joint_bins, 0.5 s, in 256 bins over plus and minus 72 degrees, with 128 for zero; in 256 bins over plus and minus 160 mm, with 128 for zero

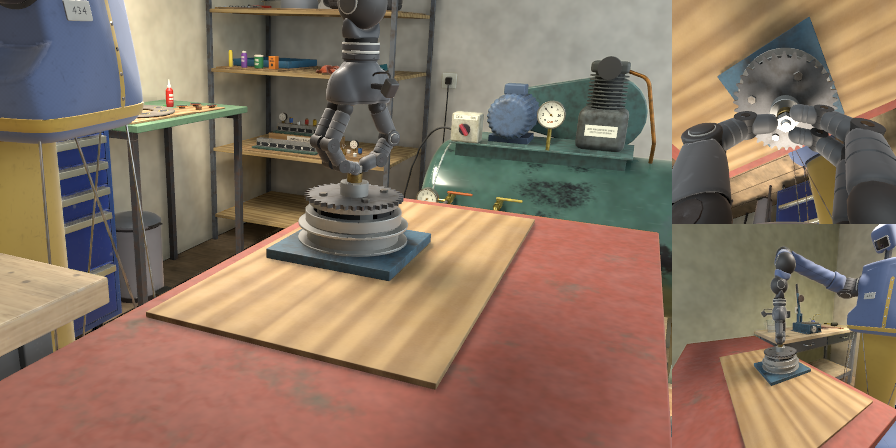R joints 118 32 -130 101 -62 18 -74, 797 -230 147, 0 0 -100, -66 -75 0, 13, tips 0 -19 159, 15 16 160, -15 17 160. Torso joints 717. Camera 1045 -1259 374, -25 92 -29, 96 27 3

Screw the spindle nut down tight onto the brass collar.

122 132 139 127 119 123 211 21 128 125 128 128 124 128 128 132 128 128
